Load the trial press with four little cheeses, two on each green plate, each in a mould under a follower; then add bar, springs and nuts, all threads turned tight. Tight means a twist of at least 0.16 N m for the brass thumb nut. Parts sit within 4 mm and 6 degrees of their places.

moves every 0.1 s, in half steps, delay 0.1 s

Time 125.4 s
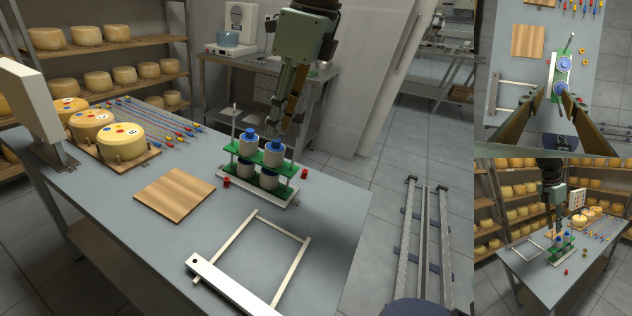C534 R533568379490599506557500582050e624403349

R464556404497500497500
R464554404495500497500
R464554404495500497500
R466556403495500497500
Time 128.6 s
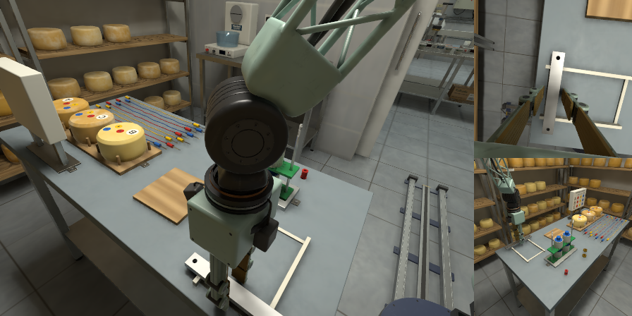C534 R508617308500600500557500582050e581439314

hold
R500500500500500500500
hold
hold
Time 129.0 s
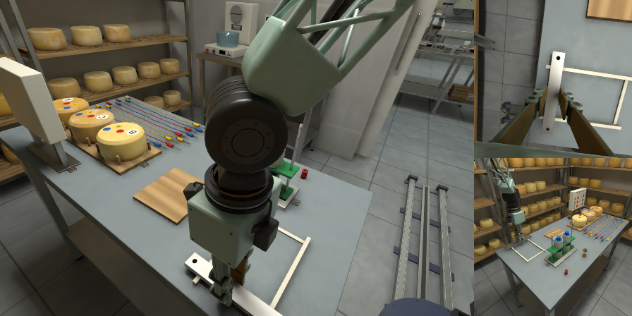C534 R508617308500600500557500582031e581439314

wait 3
R500494500
R501484502
R503468512
R505454526
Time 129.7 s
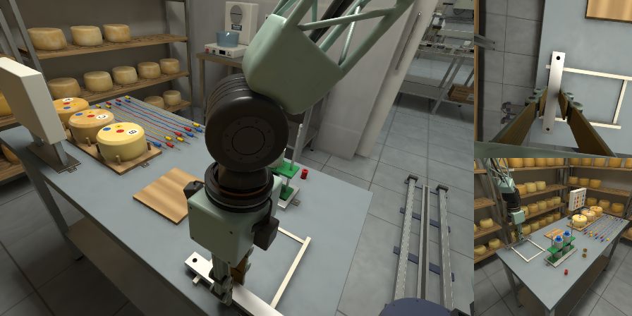C534 R508615309500600500557500582031e583437315

R511442549
R516434568
R518432582
R517434589
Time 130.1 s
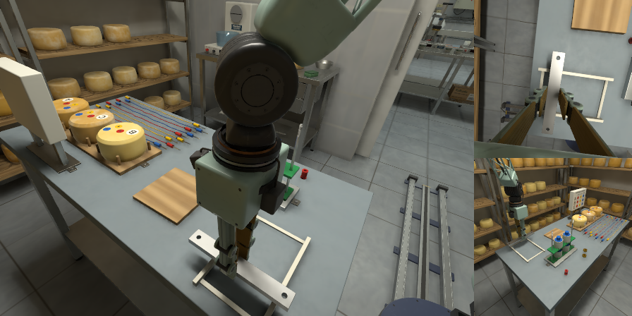C534 R510604318499600500557501582031e588430320

R518438592
R521438594
R521436594
R520434592
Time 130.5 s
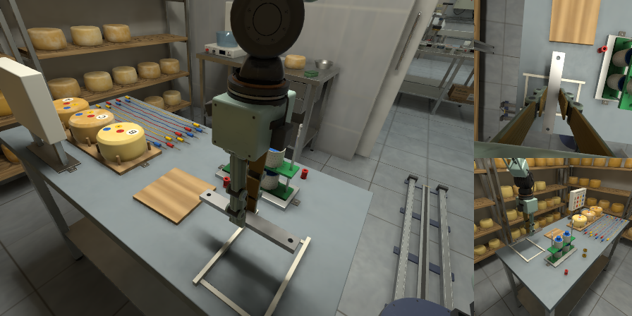C534 R514589339499600499557501582031e599420335

R518434592
R518436592
R519436594
R518438592
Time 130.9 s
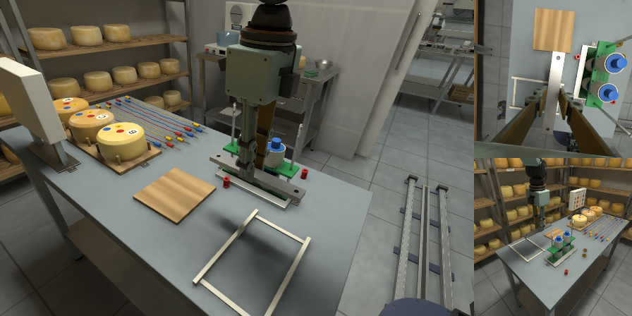C534 R518577356499600499557501582031e606415342

R518436592
R520436592
R520436592
R518438590
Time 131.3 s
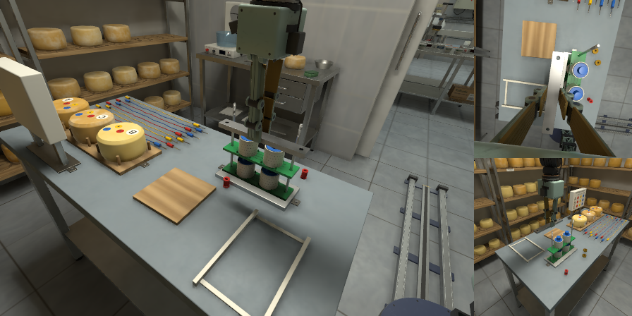C534 R522563377499600499557501582031e616409353

R515454581
R512472567
R508494545
R505510526
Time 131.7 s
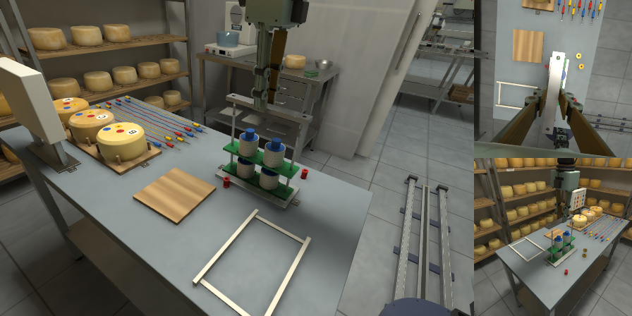C534 R525554392500600499557501582031e619407358

R501514510
R501508502
R499502498
hold
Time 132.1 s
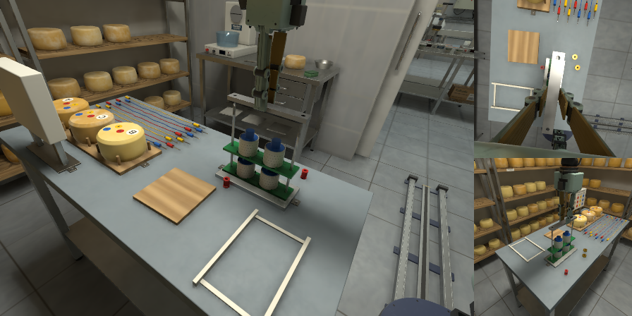C534 R526557395500600500557500582031e619408359

R500500500
hold
hold
hold
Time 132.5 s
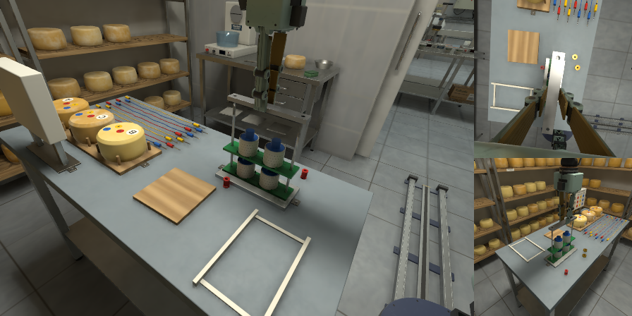C534 R526557395500600500557500582031e619408359

R500500500
R500502500
R499506498
R501512498
R500520500
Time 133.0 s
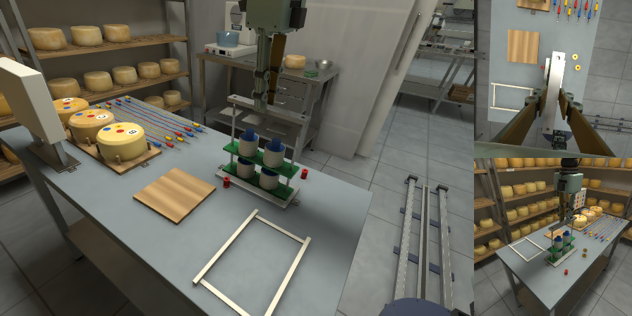C534 R526558395500600500557500582031e618409360

R500528500
R500538500
R500546500
R500548500
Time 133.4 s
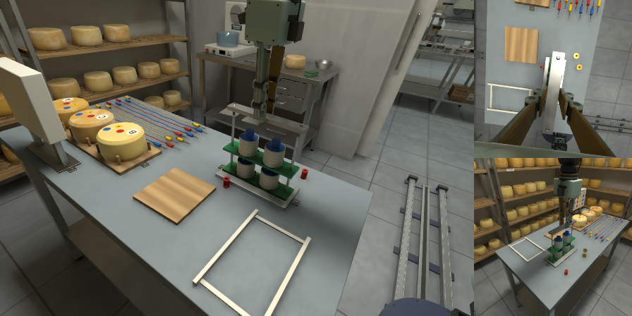C534 R526566395500600500557500582031e614412361

R500546500
R500538500
R500524500
R500512500
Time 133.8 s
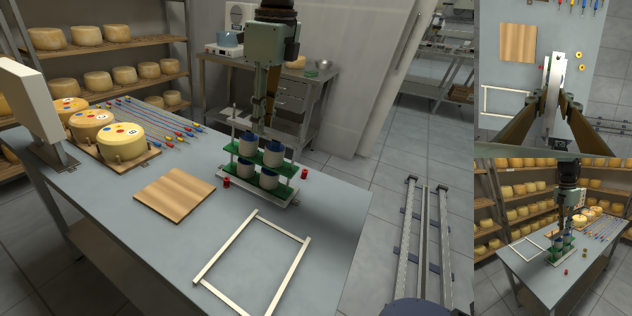C534 R526575395500600500557500582031e611415362

R500506500
hold
R502500499500500500511
hold
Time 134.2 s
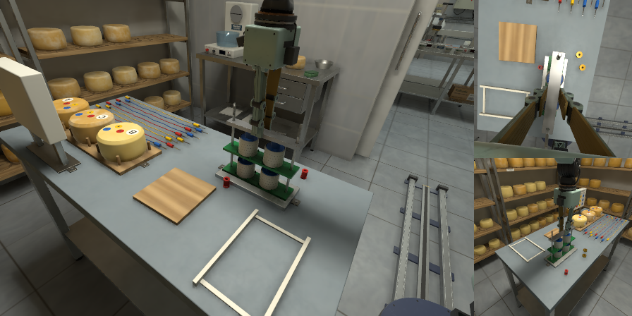C534 R526575395500600500557500582032e611415362

R500500500
hold
hold
hold
R500490500
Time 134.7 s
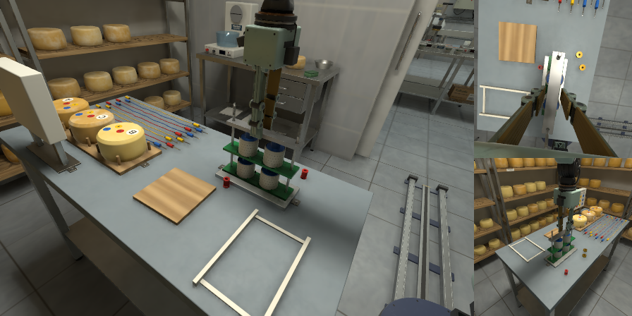C534 R526575395500600500557500582043e610415362

R502478499
R506458500
R513448503500500500497
R531456508
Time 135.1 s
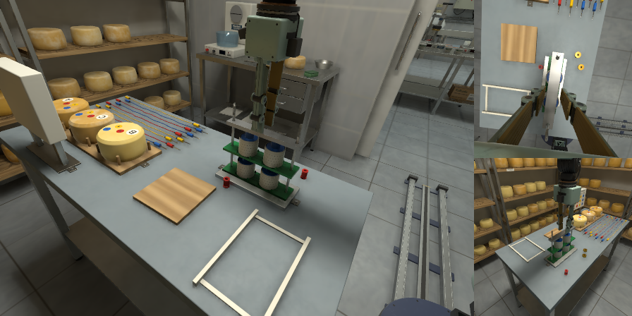C534 R526570395500600500557500582043e613413362

R551476513
R571502518
R589520518
R594532521
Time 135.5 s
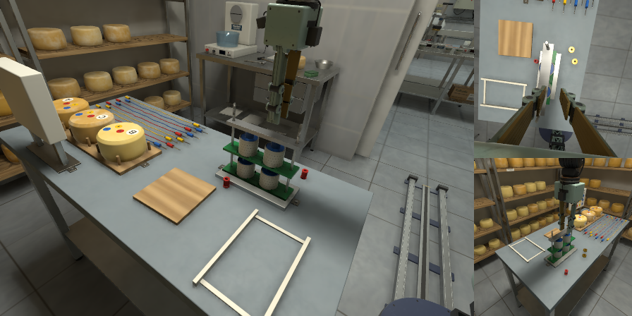C534 R541567399499600500557501582039e624406362

R597534522
R593536523
R588540520
R572552516
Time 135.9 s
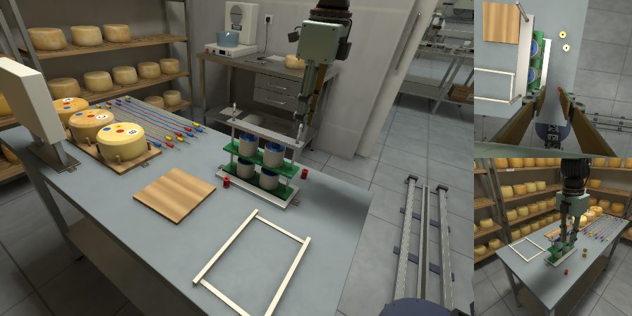C534 R558574403498600500557501582040e630403365

R553566511
R529582507
R513594503
R502596499
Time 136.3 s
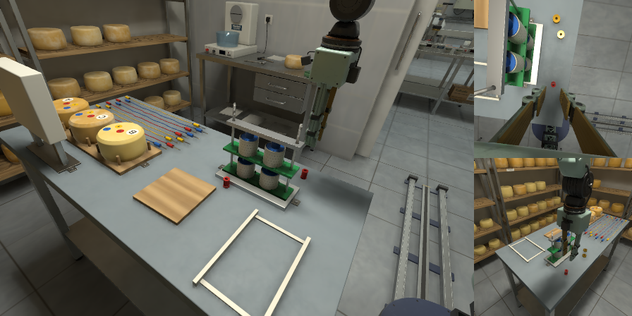C534 R568588405499600499557501582039e628406371

R500592500
R500574500
R502554499
R502530499
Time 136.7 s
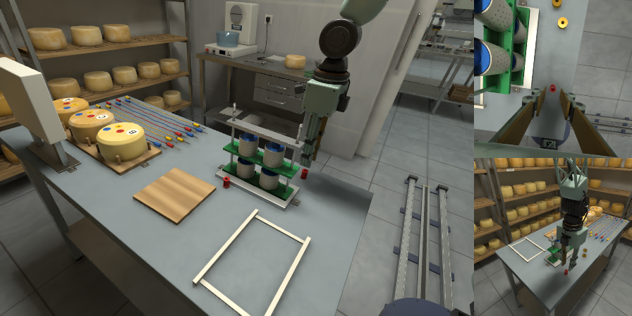C534 R568607405501600499557500582039e615418378

R500514500
hold
hold
hold
hold
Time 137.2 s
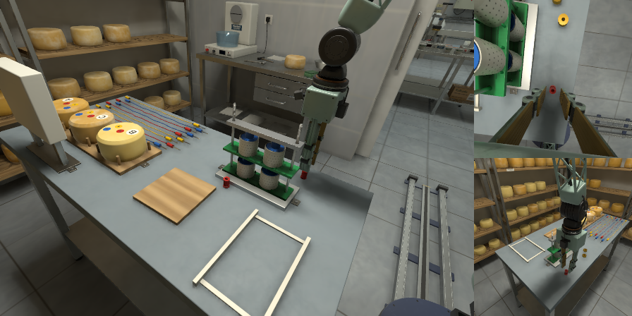C534 R568609405500600500557500582039e614419379

hold
R500504500
R498510501
R498520501500502500500
R498526499
R499528498
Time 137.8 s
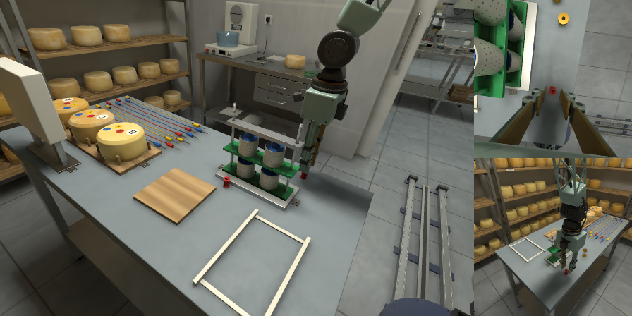C534 R568612405500600500557500582040e611421380

R500524500
R500518500
R500512500
hold
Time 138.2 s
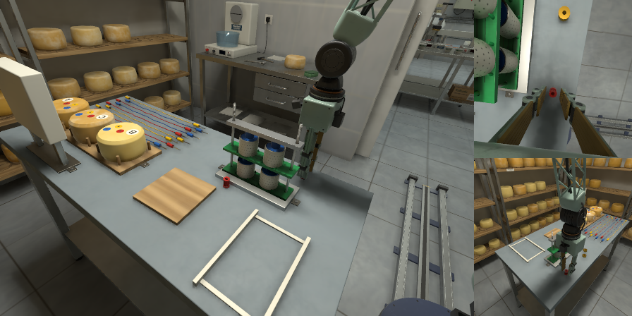C534 R568617405500600500557500582039e609424382

hold
hold
R500500500500500500476
hold
hold
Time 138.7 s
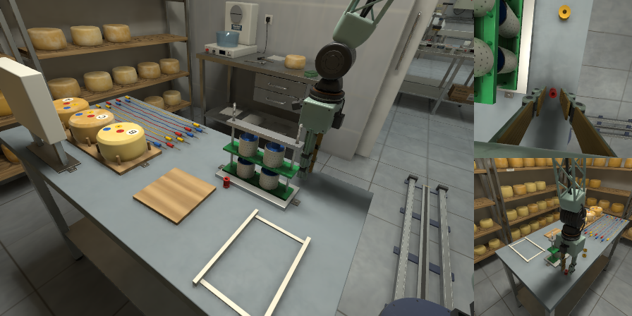C534 R568617405500600500557500582039e609424382

hold
hold
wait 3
R500492500
R500482500
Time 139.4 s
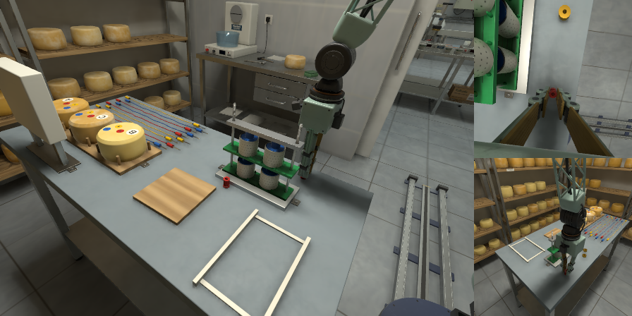C534 R568617405500600500557500582020e609424381

R500462500
R500444500
R500420500
R498402499
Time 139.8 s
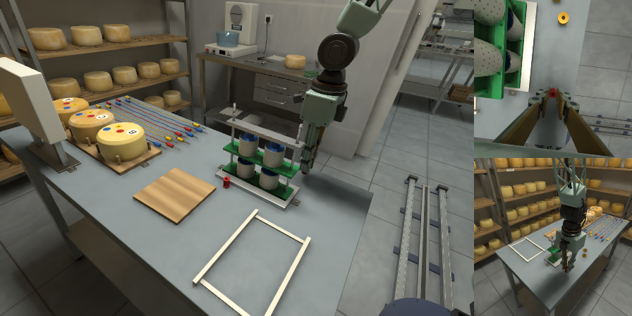C534 R568610405500600500557500582020e613419379

R494396491
R488396485
R476400473
R469404461
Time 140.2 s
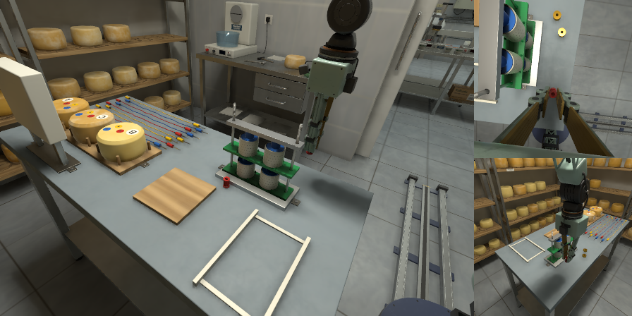C534 R566586403499600501557500582020e628405368

R461406454
R460410451
R458408449
R458410449
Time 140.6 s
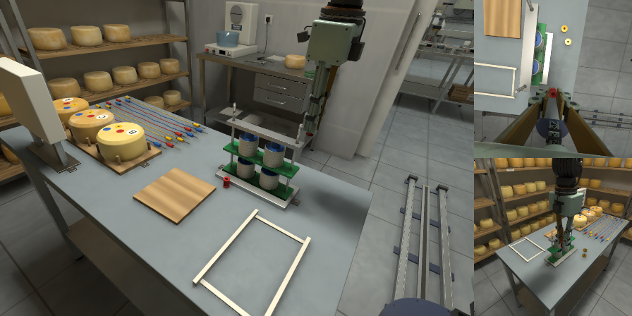C534 R559569395500600501558499582020e634399359

R460414449
R461426452
R467456461
R476488473498498501500
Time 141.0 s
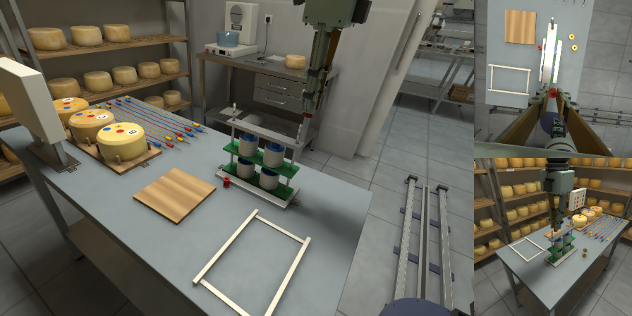C534 R550549383500600501557499582020e639394349

R486516485
R494528493
R498526499
R498516501
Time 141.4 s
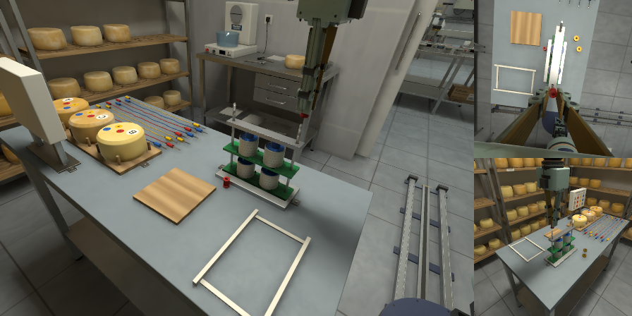C534 R548553380500600500557500582020e636396350

hold
R500502500
hold
hold
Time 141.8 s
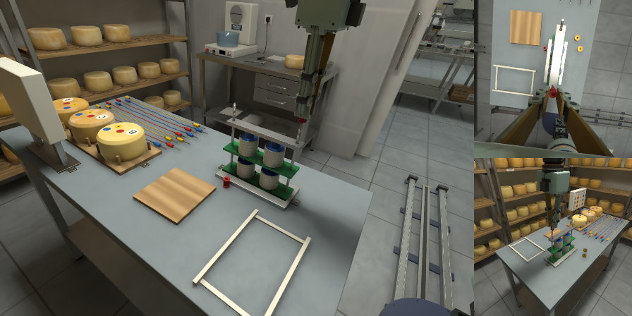C534 R548554380500600500557500582020e635396350

hold
R499500498
R499504498
R499510498
R498516501
R500520500
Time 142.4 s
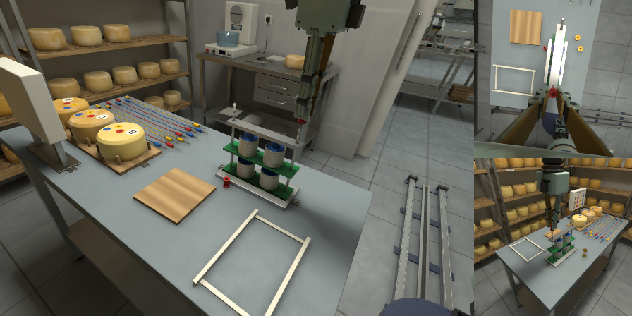C534 R548555380500600500557500582020e634397350

R500522500
R500524500
R500526500
R500526500
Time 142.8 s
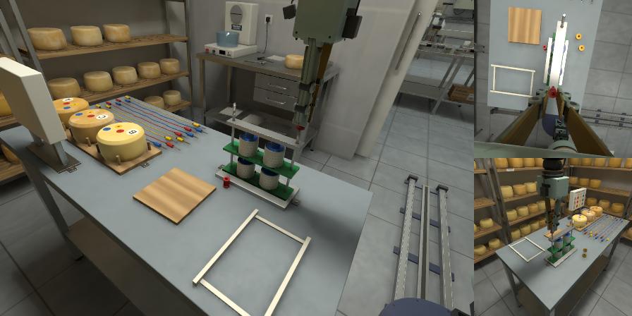C534 R548559380500600500557500582020e632398351

R502524499
R500524500
R500524500
R500522500
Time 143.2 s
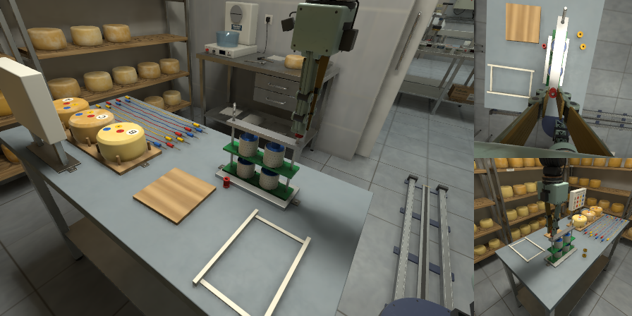C534 R548565380500600500557500582020e629400352

R500520500
R500514500
R500510500
hold
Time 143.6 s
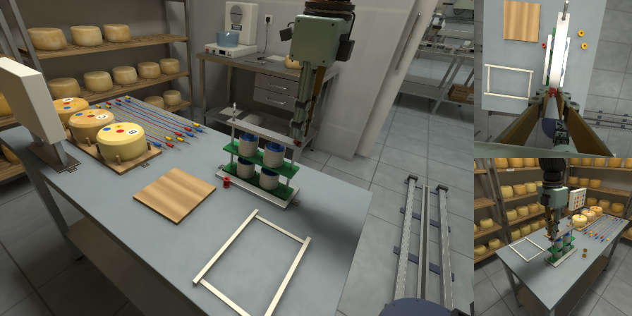C534 R548569380500600500557500582020e627401352

R500500500498500501511
hold
hold
hold
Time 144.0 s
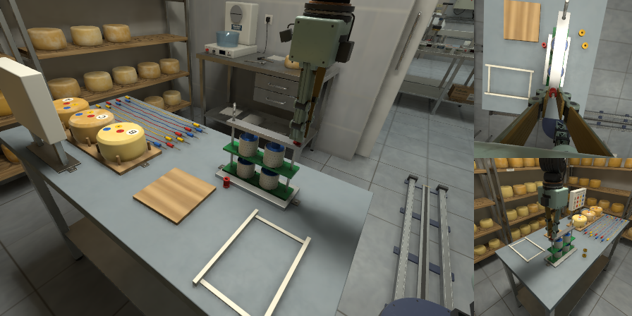C534 R548569380500600499557501582020e627401353

hold
hold
hold
hold
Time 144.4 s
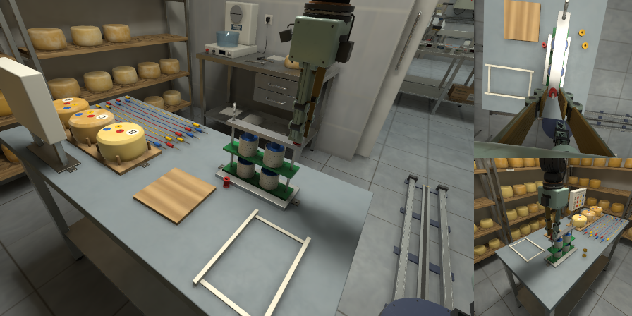C534 R548569380500600499557501582031e627401353

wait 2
R500488500
R500474500500500500508
R498452501
R494440502500496500500
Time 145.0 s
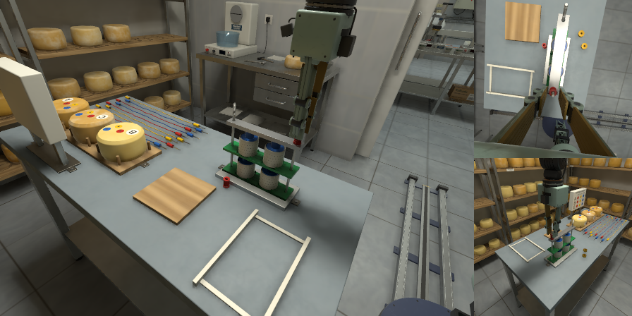C534 R548564380499600499557501582039e630399352

R486442502499488498500
R476456504499482496500
R463484508499474496500
R457504509498466494500
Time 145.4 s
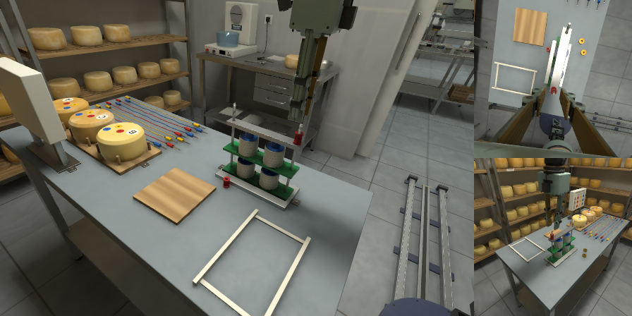C534 R543555381501600499546500589039e631399351

R451516511498462494500
R449518511499462496500
R451518511499462498500
R451518511499462498500
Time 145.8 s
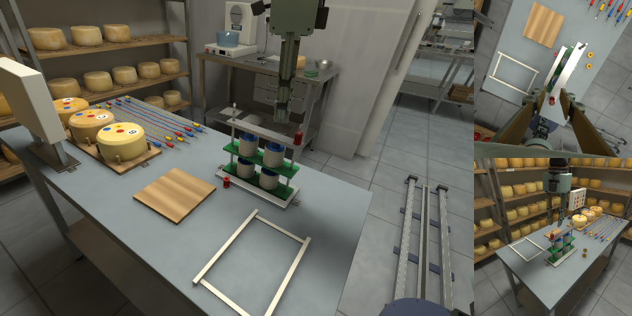C534 R534557383505600499523500597039e623404353

R451518511499462498500
R451516511501462498500
R451516511501462498500
R449518511501462498500
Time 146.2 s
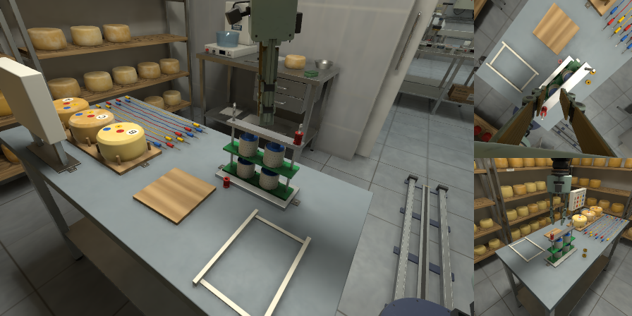C534 R524561385508600500495500600039e613411355

R451518511501464498500
R451516509502464499500
R451518511502462499500
R453518510504462499500
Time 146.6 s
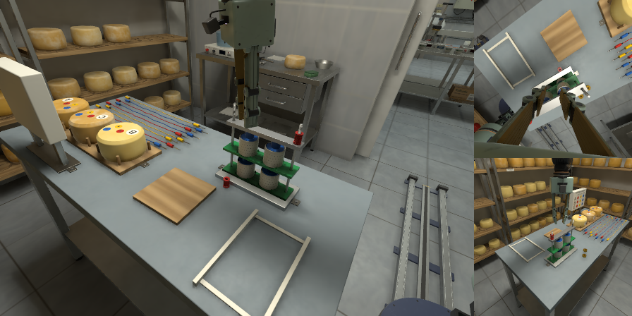C534 R512565387511599503465501594039e601421356

R453524510504466499500
R459534509502470499500
R471556508502476499500
R481576505502484499500
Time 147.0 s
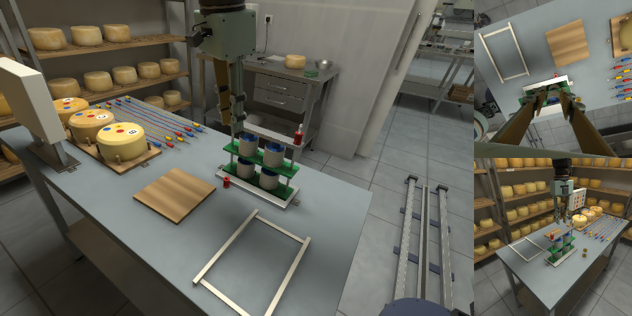C534 R504570389512599506447501585039e595428356

R490596501
R496608501
R502608499501500504500
R501602498
